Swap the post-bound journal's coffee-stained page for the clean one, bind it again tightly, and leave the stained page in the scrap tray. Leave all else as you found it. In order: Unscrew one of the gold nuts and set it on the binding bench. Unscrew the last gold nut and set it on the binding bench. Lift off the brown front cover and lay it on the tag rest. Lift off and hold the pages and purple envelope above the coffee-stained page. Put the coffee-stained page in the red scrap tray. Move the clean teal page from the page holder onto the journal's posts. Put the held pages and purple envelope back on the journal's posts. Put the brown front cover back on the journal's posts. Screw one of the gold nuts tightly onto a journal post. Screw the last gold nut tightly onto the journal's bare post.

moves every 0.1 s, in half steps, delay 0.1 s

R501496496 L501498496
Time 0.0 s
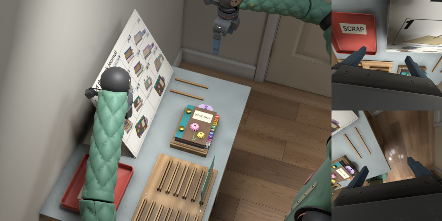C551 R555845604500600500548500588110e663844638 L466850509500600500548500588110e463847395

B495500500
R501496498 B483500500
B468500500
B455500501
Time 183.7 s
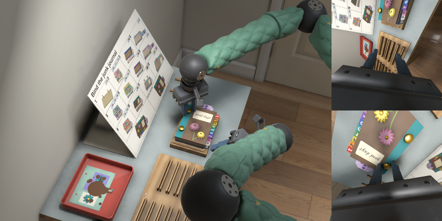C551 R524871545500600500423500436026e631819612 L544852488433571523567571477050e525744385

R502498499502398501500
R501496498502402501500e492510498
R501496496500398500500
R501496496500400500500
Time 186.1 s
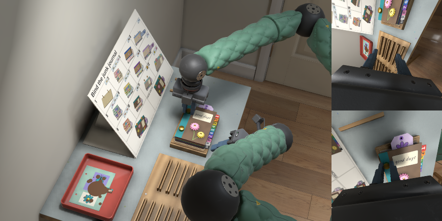C551 R524871545500600500592500462017e630824612 L544852488433571523567571477050e525744385

R501496498500570500500
R501496498500568500500
R502496499500568500500e493496496
R502496499500568500500
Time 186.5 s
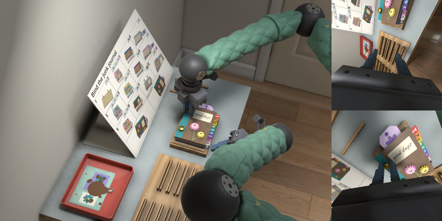C551 R524871545500600500561500421017e630824612 L544852488433571523567571477050e525744385

R502496499500568500500
R501496498500570500500
R501496498500570500500
R501496498500570500500e491498495
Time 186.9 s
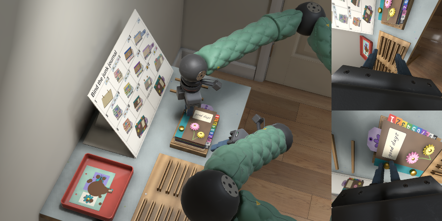C551 R524871545500600500506500400017e630822612 L544852488433571523567571477050e525744385

R501496498500570500500
R501496498500568500500
R502496499500568500500e493496496
R503496497500568500500
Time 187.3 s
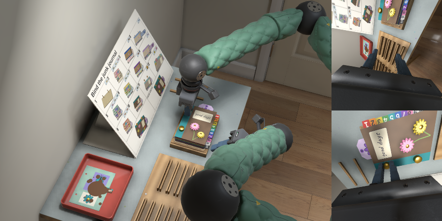C551 R524871545500600500461500408017e630821612 L544852488433571523567571477050e525744385

R503496497500568500500
R501496498500570500500
R501496498500570500500
R501496498500566500500e493494496
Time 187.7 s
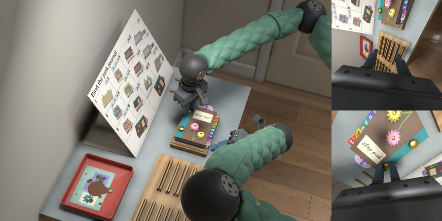C551 R524871545500600500416500445017e631820612 L544852488433571523567571477050e525744386

R501496498500552500500
R501496498500498500500
hold
hold
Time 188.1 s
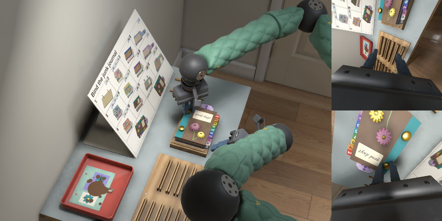C551 R524871545500600500410500456017e631819612 L544852488433571523567571477050e525744386

hold
hold
R501496496500526500500
R501496496500552500500
R501496496500562500500
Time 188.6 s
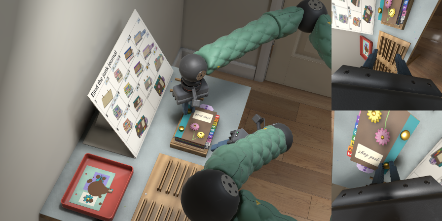C551 R524871545500600500405500468016e631819612 L544852488433571523567571477050e525744386

R501496498500562500500
R501496498500540500500
hold
hold
